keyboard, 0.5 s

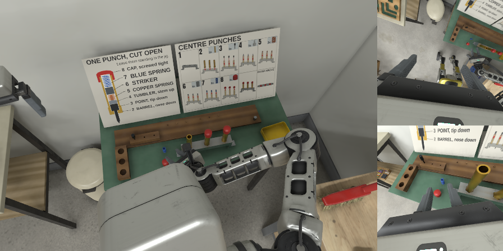R -57 916 354, -50 62 61, 77 0 64, 36. L -367 484 270, 0 100 0, 95 0 31, 110. Base. Camera 1024, 0 89 46, 100 0 0

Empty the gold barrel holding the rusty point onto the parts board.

R> d42 r6 s12 i15 q3 j12
